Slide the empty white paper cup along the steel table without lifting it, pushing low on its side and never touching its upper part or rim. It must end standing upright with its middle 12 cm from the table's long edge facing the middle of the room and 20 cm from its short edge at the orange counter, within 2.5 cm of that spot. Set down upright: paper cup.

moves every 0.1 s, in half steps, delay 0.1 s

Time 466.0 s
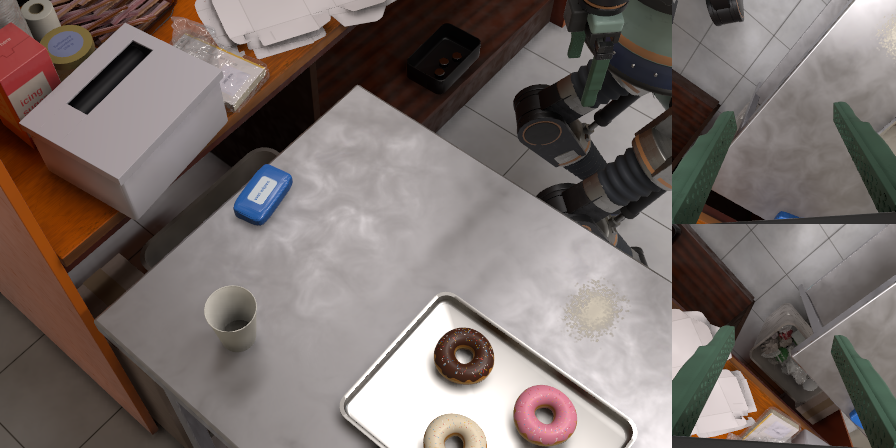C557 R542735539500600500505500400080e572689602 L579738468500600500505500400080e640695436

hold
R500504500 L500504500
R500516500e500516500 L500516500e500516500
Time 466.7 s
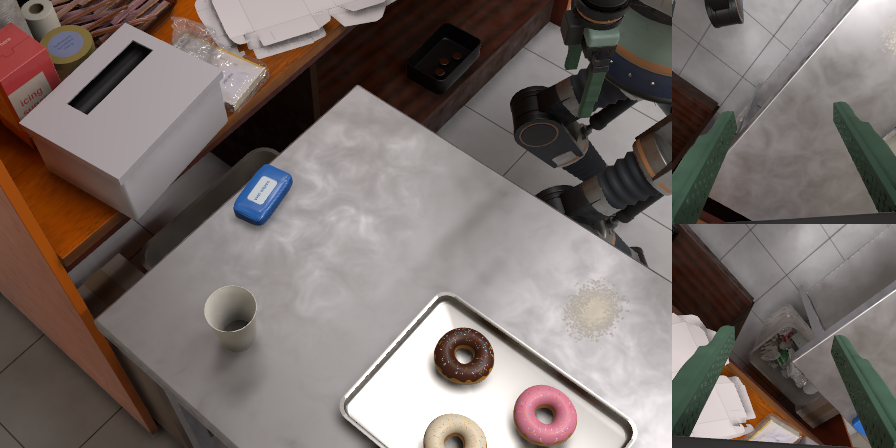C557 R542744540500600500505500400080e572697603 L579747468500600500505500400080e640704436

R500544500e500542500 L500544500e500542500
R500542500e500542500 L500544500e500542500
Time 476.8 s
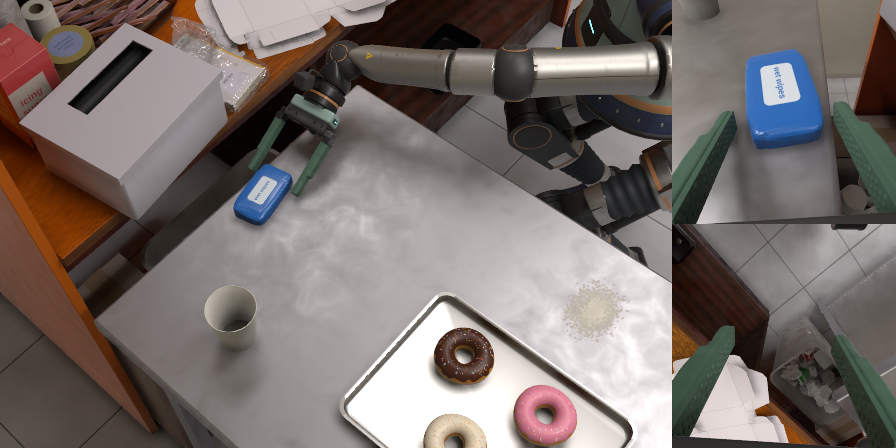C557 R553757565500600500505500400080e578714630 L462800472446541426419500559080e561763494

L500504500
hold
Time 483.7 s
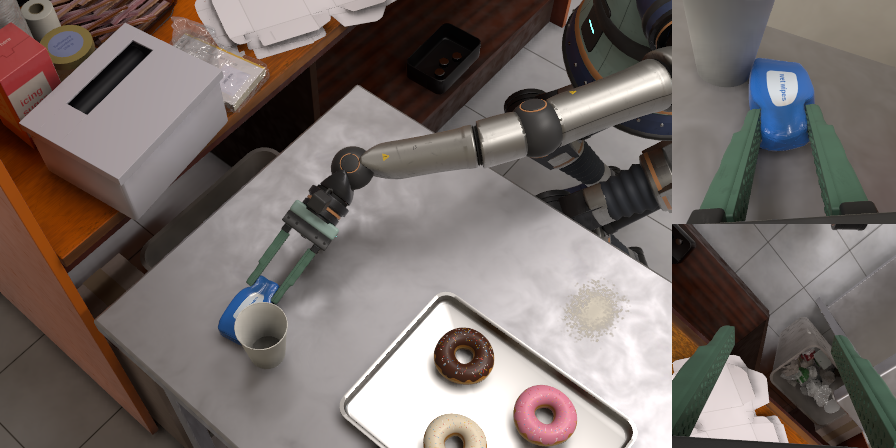C557 R553757565500600500505500400080e578714630 L458798419438537431422466552035e566767469

Re500500500 L496498479500518500500e517484463
L496498476500520500500
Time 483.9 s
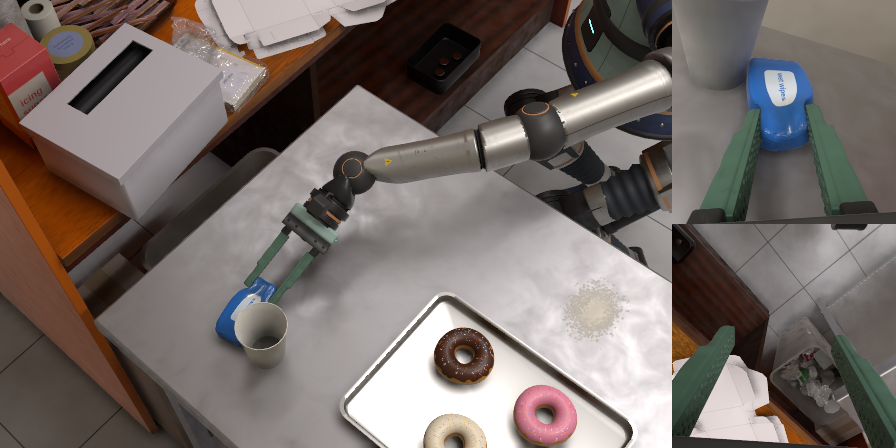C557 R553757565500600500505500400080e578714630 L458798416433537435425466557035e568765465

L493500479500520500500
L492500477500514500500
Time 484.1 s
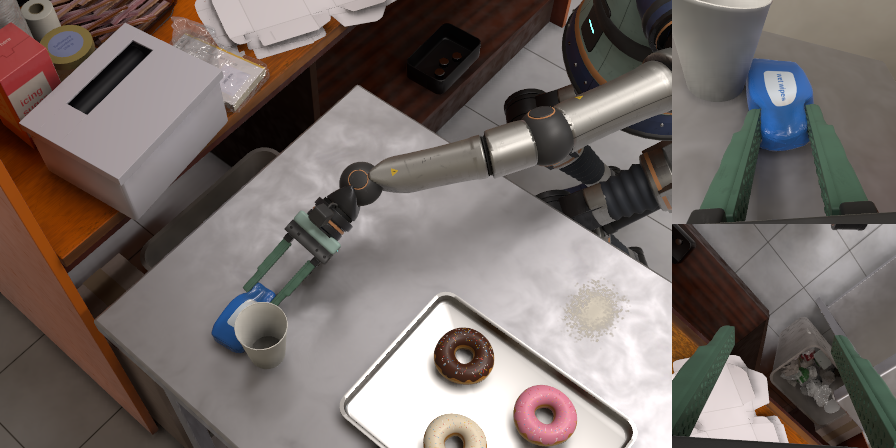C557 R553757565500600500505500400080e578714630 L457798414429537441430466562035e570765462

L495500480500508500500
L499500487500502500500
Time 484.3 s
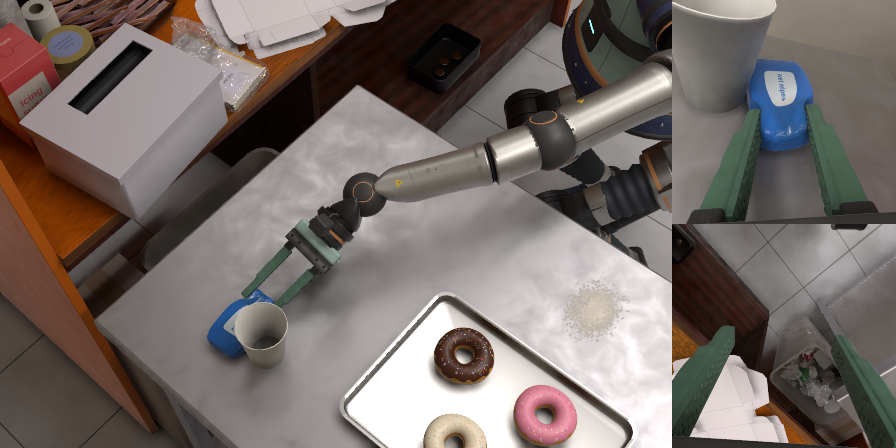C557 R553757565500600500505500400080e578714630 L457797412427537443432466565035e569766462

L507500490500496500500
L511500497500488500500
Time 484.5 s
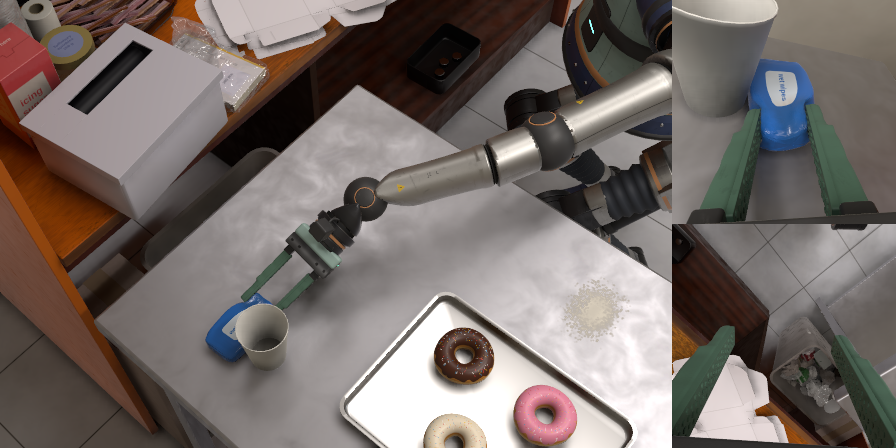C557 R553757565500600500505500400080e578714630 L457798411427538443432466564035e569767462

L513498499500482500500
L514500503500480500500
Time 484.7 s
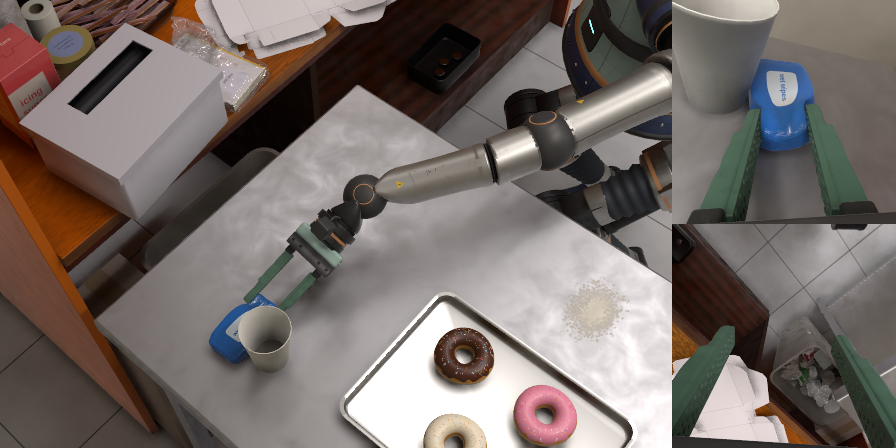C557 R553757565500600500505500400080e578714630 L459797411431538438427466559035e569766463

L520500503500478500500
L523498506500476500500
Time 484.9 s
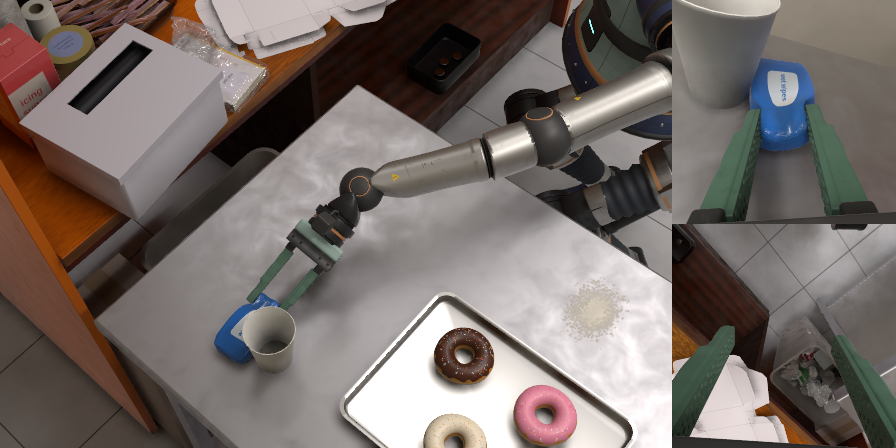C557 R553757565500600500505500400080e578714630 L461798411437538432423466553035e568766464

L524500510500476500500
L523500509500478500500
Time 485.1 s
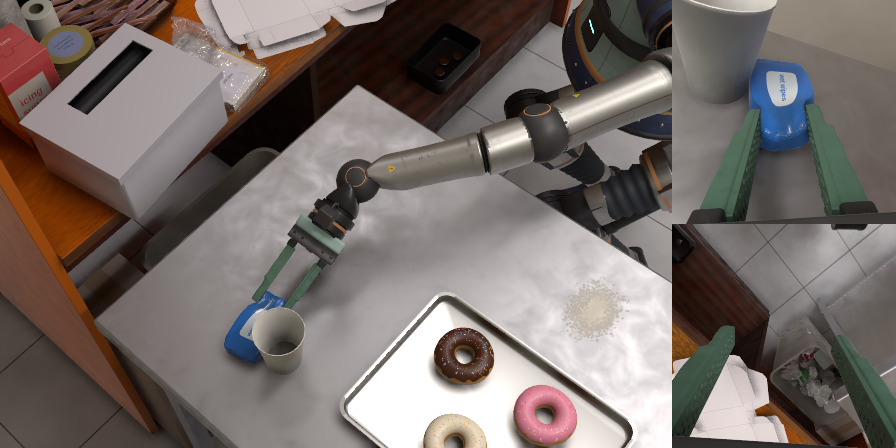C557 R553757565500600500505500400080e578714630 L463797412443538427418466546035e567766466

L520500509500482500500
L515500507500486500500
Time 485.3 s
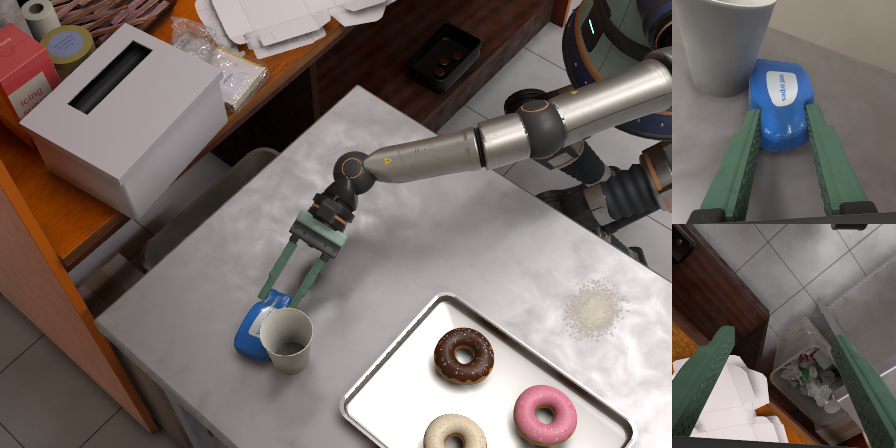C557 R553757565500600500505500400080e578714630 L465797413447538424416465541035e567766467

L510500504500492500500
L506500503500496500500
